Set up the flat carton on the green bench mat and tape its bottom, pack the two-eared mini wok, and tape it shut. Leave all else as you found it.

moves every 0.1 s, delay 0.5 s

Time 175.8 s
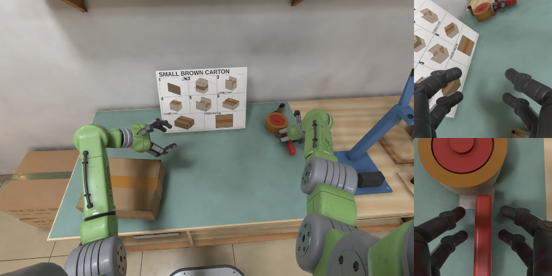C552 R598691400496591542599500511044t518470646i518530647m482529646r482470646e573611305 L466645366568557546525541412055t519536646i518465646m482465647r482535646e444624264 E496552

R491461478503496502500 L490492497
R482467477506487504500 L490492498
R472473476508479507500 L491493499
R465476476510473508500 L492493499
R462478476511470509500 L492493499
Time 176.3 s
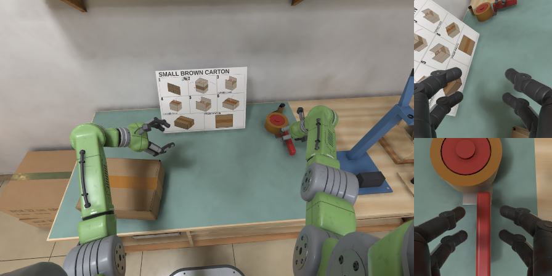C552 R598682396496590543600500509044t518470646i518530647m482530646r482470646e571611300 L464644365568557546525541412055t519536646i518465646m482465647r482535646e443624264 E496552

R459479475512469510500 L491493499
R460479475512469510500 L491492499
R459479475512468510500 L492493498
R460479476512468510500 L492493498
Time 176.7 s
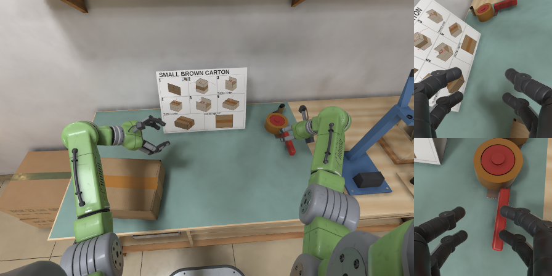C552 R589669388481585549596504529044t518470646i518530647m482530646r482470646e568614289 L460641366568557546525541412055t519536646i518465646m482465647r482535646e442622265 E496552

R460479477512468510500 L491493499
R462480478511470510500 L492493499
R475487485507480507500 L495495499
R490494493
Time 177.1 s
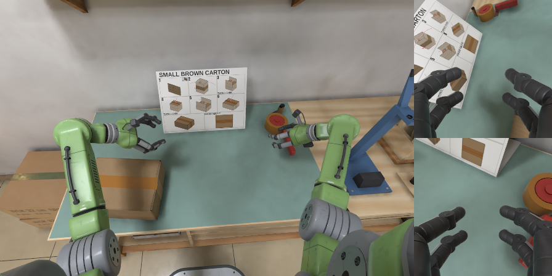C552 R572660378451573548574506567044t518470646i518530647m482530646r482470646e566616280 L457639366568557546525541412055t519536646i518465646m482465647r482535646e441621266 E496552

hold
hold
hold
hold
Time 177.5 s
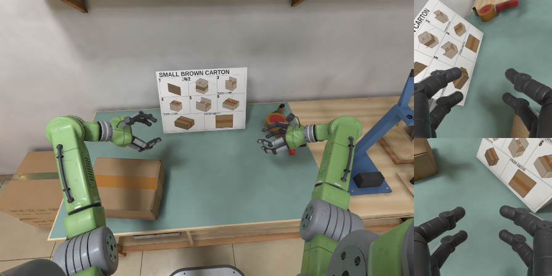C552 R555652369426559533541500591044t518470646i518530647m482530646r482470646e566615280 L454636365568557546525541412055t519536646i518465646m482465647r482535646e440620267 E496552

L500500499
hold
hold
hold
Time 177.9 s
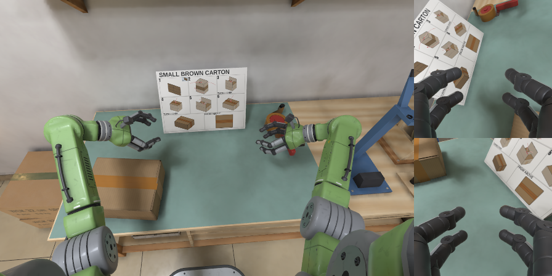C552 R554651368424557531537500593044t518470646i518530647m482530646r482470646e566614281 L453636365568557546525541412055t519536646i518465646m482465647r482535646e440620267 E496552

hold
hold
hold
hold
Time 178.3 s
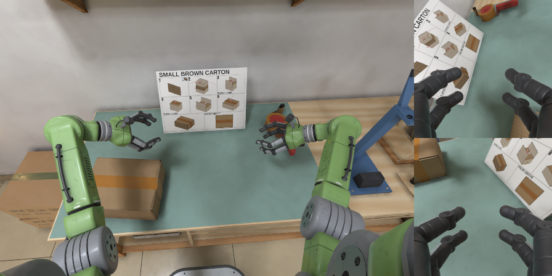C552 R554651368424557530537500593044t518470646i518530647m482530646r482470646e566614281 L453636365568557546525541412055t519536646i518465646m482465647r482535646e440620267 E496552

hold
hold
hold
hold
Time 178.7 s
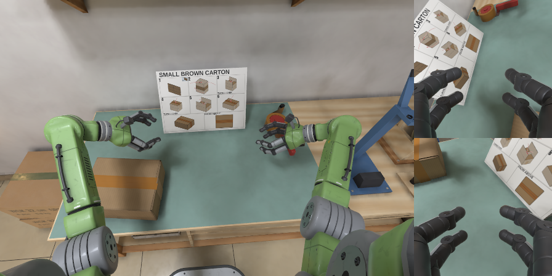C552 R554651368424557530537500593044t518470646i518530647m482530646r482470646e566614281 L453636365568557546525541412055t519536646i518465646m482465647r482535646e440620267 E496552

done
